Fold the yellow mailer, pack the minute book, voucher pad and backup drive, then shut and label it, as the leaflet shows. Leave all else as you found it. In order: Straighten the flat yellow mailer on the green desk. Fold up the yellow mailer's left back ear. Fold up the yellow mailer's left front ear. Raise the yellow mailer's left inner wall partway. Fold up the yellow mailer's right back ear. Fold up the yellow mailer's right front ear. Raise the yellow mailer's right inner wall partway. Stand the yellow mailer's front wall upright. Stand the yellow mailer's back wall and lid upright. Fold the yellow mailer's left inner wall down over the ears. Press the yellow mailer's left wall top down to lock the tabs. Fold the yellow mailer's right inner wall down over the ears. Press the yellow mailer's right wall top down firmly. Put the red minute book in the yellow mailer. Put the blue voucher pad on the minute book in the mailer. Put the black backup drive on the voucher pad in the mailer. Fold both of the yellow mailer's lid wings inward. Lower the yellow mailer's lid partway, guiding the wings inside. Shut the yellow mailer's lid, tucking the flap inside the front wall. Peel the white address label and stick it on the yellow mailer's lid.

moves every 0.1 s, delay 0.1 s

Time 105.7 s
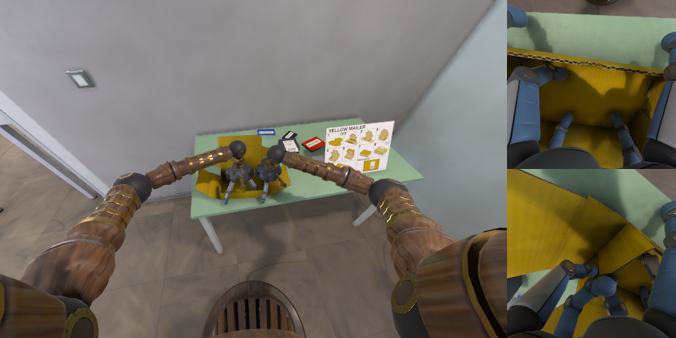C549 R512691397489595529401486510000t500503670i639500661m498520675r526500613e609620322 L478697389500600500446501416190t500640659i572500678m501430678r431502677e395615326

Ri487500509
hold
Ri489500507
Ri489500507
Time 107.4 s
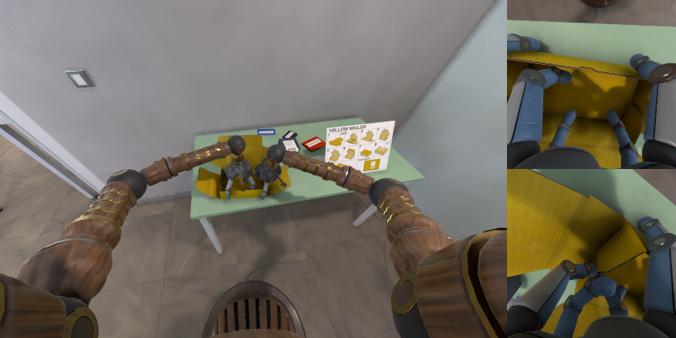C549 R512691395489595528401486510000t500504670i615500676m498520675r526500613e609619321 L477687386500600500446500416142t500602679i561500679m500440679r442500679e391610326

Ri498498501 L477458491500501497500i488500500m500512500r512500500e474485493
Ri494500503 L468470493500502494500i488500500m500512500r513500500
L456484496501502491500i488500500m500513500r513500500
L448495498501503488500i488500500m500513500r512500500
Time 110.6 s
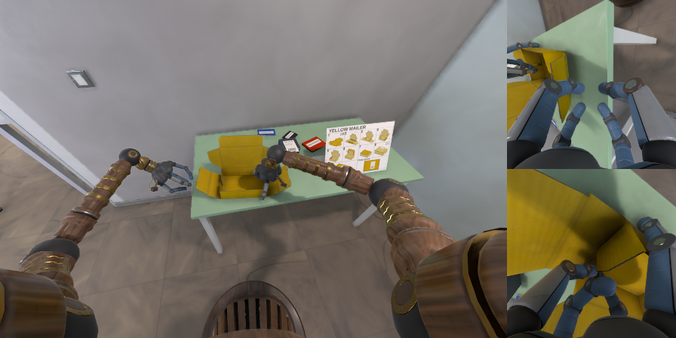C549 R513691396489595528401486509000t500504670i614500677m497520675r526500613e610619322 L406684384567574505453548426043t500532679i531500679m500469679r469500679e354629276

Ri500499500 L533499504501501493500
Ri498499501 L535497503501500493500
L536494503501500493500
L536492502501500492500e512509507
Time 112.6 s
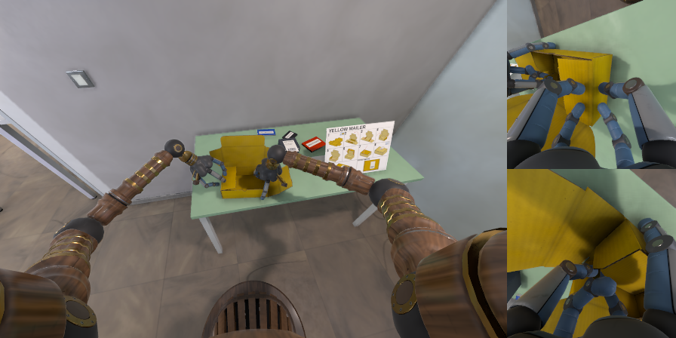C549 R513691396489595528401486509000t500504670i614503678m496520675r526500613e610619322 L451680388556583503446540426044t500532679i530500678m501468679r468500679e364628293

L505506499499500519500e507477528
L505509499499500519500i503501502m499500500e512479529
L504511499499500519500e515481529
L503512499499500518500i501503500m497501500e518483528
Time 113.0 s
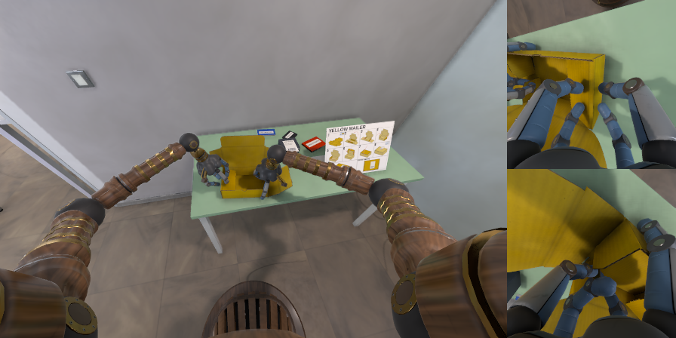C549 R513691396489596527401486509000t500504670i613502677m496520675r526500613e610619322 L453682388533594502437523425045t500532679i533498680m502467679r468500679e366617304

L502512500499500517500
L501513500500500514500i499502499
L500512500500500510500m497502500
L500510499500499506500i498501499
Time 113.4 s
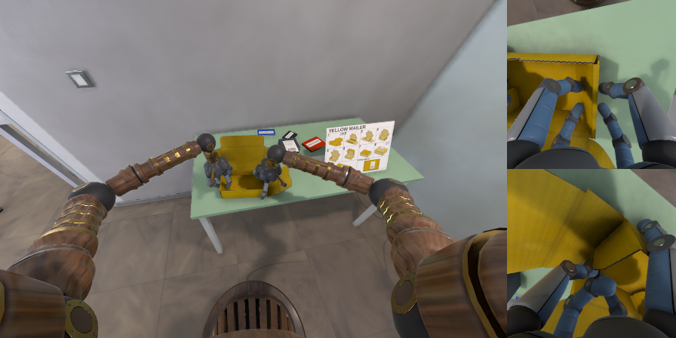C549 R512691396489596527401486509000t500504670i612503677m497520675r526500613e609619322 L453688388510599501434507426045t500532679i534500680m501467679r468500679e372612314

L499505499m497503499
L499502498500500501500i498500499
hold
hold
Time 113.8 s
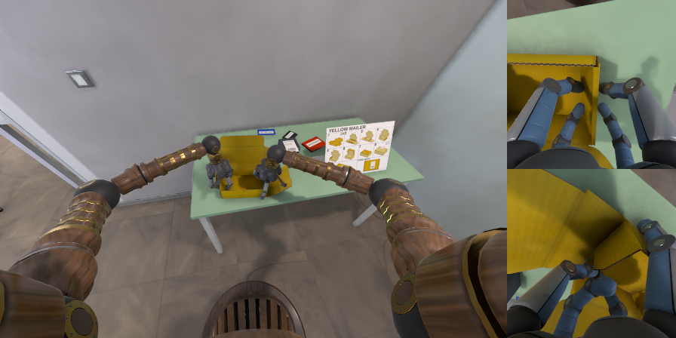C549 R512691396489596527401486509000t500504670i612503677m497520675r526500613e609619322 L453691388505600501434504425044t500532679i533501679m499468679r468500679e374612315

Li499499500
L498500499500500498500t500495500i494499500m500501500r506500500
L497500499500500495500t500489500i489499500m501500500r511500500
L495499499500500492500t500488500i498500500r513500500
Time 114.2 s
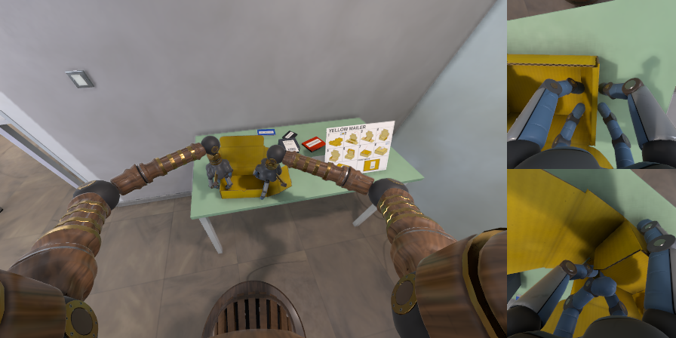C549 R512691396489596527401486509000t500504670i612503677m497520675r526500613e609619322 L453691388507600501434505425041t500529679i531500679m499468679r471500679e374612315

L494498499501500489500t500491500i498501499m501502500
L494498500501500488500t500493494i482502490m500517492r512500491
L495499499501500488500t500486488i465502479m499533482r524500482e490510484
L497498499501500490500t500480484i458502471m499539474r530499475
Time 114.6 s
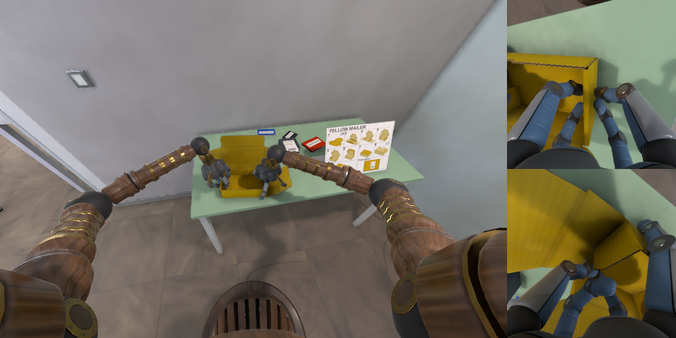C549 R513691396489595528401486510000t500504670i612504677m497520675r526500613e609619322 L452691388522597501435516425023t500518676i523499677m501475676r484501676e369617308

L498498499501500491500t500484489i470502479m499527483r525497481
Ri504493499 L499498499501500492500t500486491i472505481m496523485r523494483
Ri506489498 L499497499500500492500i472506480m495523484r522493484
Ri507489497 L500497499500499492500i472507480m494524484r522493485
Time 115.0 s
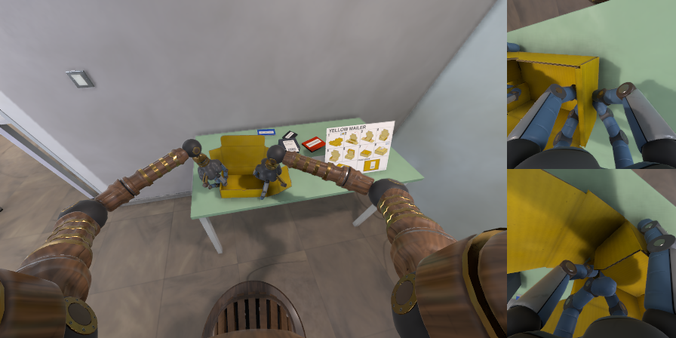C549 R513691396489595528402486510000t500504670i614501677m497520675r526500613e610619322 L451690388534594502437524426012t500514672i517496674m504482674r488504672e366620302

Ri504491497 L500498499501499493500i471508479r522492485
Ri499498499 L500498500501500494500t501487491i471509478m493525482
Ri496507501
L500498499t501487491i470510477m492526481r521490485
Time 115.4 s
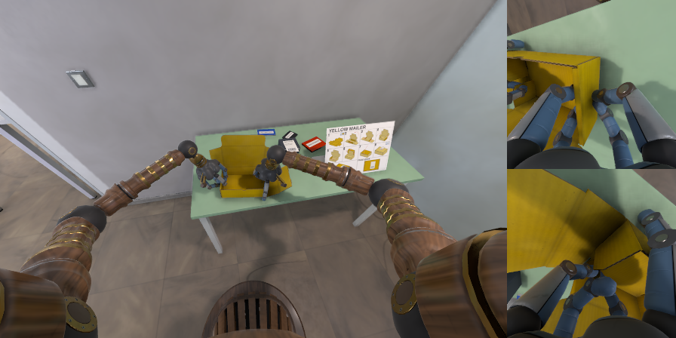C549 R513691396489595528402486510000t500504670i618492674m497520675r526500613e610620321 L451690388540592502439529426013t500514672i518496675m504481674r488504672e365623299

hold
Lt501487491i470512477m491526481r521489485
L501498499500499499500
L501499499500500502500t501487492i470513477m490526481r521488486
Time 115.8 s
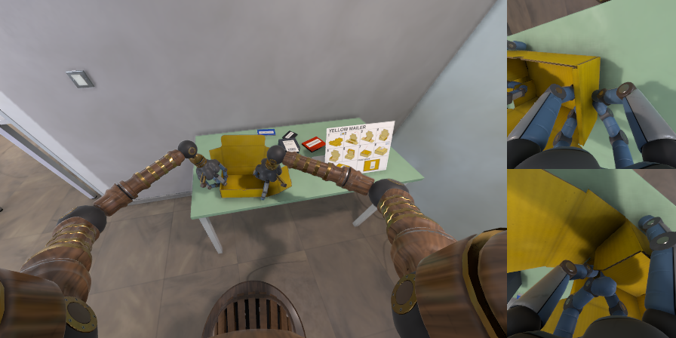C549 R513691396489595528401486509000t500504670i616499675m497520675r526500613e610620321 L451690388540592502439528426013t500514672i518496675m504481674r488504672e365623299

L501500499500500506500t501487492
L502500499499500510500t501487492i470514477r521487486
L503500499499500513500t501487491m490525482
L503501499499500515500t502487491i471514478r521486485e513482525
